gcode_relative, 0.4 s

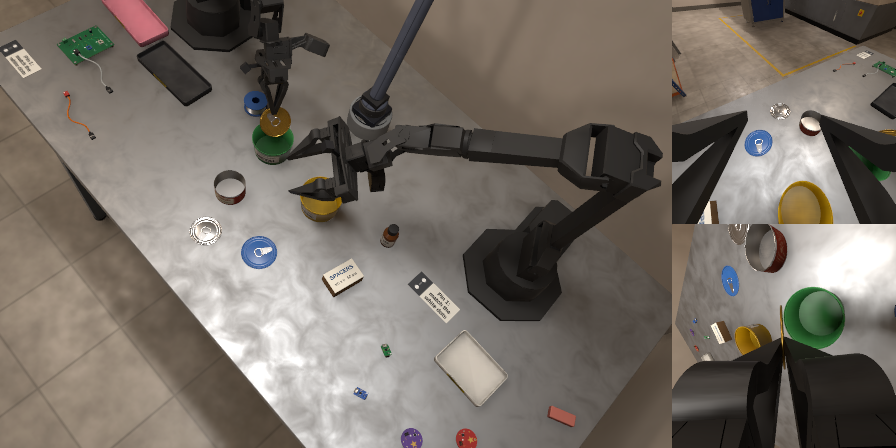R 210 -101 133, 30 45 -84, -45 -71 -54, 0. L 324 65 209, 64 -56 -53, -66 -75 0, 66. Camera 711 381 1028, -40 -22 -89, -68 72 13

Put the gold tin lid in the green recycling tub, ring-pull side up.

T1 G91 G1 X1.2 Y-3.4 Z-44.0 A1.4 B-0.4 C-1.2 S0.0
T2 G91 G1 X0.0 Y0.0 Z0.0 A0.0 B0.0 C0.0 S65.6
